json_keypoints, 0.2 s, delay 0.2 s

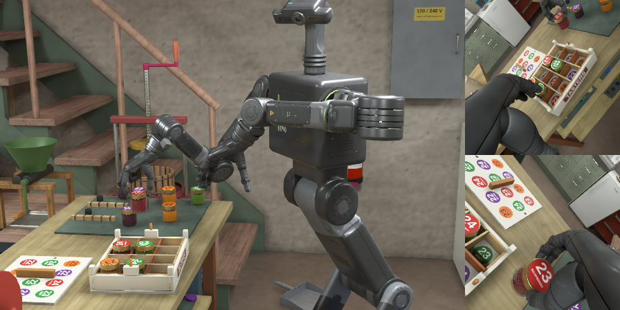R 452 -275 175, 0 -1 -100, 97 -26 0, 44, tips 15 16 124, 24 75 125, 6 76 125, -10 42 56, -22 42 51. L 347 148 292, 0 0 -100, -57 82 0, 96, tips 15 12 123, 21 -106 124, 4 -106 125, -13 -107 122, -28 -104 102. Base. Camera 1011 1564 740, -42 -88 -23, -90 44 -2
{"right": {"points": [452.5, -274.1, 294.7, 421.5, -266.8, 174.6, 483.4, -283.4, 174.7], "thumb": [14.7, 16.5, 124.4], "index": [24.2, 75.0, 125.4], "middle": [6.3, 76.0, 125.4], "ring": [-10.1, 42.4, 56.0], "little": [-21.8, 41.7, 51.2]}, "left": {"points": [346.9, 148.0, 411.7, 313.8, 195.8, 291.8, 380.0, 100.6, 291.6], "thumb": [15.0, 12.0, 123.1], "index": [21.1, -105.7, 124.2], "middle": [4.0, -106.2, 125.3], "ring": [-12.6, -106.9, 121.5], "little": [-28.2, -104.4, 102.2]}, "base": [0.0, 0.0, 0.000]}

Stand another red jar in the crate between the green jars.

{"right": {"points": [500.3, -155.3, 294.5, 475.7, -155.5, 174.4, 525.3, -154.9, 174.5], "thumb": [16.4, 42.6, 118.2], "index": [22.9, 61.9, 123.1], "middle": [5.9, 62.5, 121.9], "ring": [-10.6, 42.0, 56.4], "little": [-21.1, 40.8, 52.0]}, "left": {"points": [347.0, 148.3, 411.6, 313.8, 196.1, 291.6, 380.0, 100.8, 291.5]}}
